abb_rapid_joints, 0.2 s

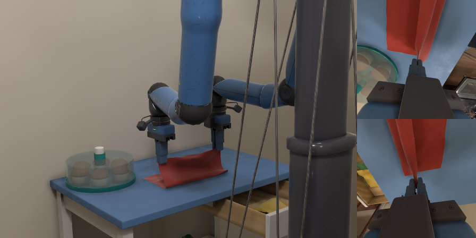R joints -11 8 87 0 -95 -81, 478 -140 912, 0 -1 -100, 100 4 0, 9. L joints -15 7 89 0 -95 -72, 465 110 913, 0 0 -100, -100 -5 0, 2. Torso joints 836. Base. Camera -984 1012 1401, 81 -55 -20, -56 -83 -3
T_ROB_R: MoveAbsJ [-11.0,8.0,86.7,-0.4,-94.9,-81.5], vmax, fine, tool0;
T_ROB_R: g_MoveTo 9.4;
T_ROB_L: MoveAbsJ [-15.3,6.7,88.5,0.1,-95.0,-71.6], vmax, fine, tool0;
T_ROB_L: g_MoveTo 2.4;
Set_torso [836.0];
Set_base [0.0,0.0,0.0];

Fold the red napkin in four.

T_ROB_R: MoveAbsJ [-10.7,11.6,79.2,-0.4,-91.0,-81.8], vmax, fine, tool0;
T_ROB_R: g_MoveTo 8.5;
T_ROB_L: MoveAbsJ [-14.4,10.2,81.2,0.1,-91.2,-72.6], vmax, fine, tool0;
T_ROB_L: g_MoveTo 5.1;
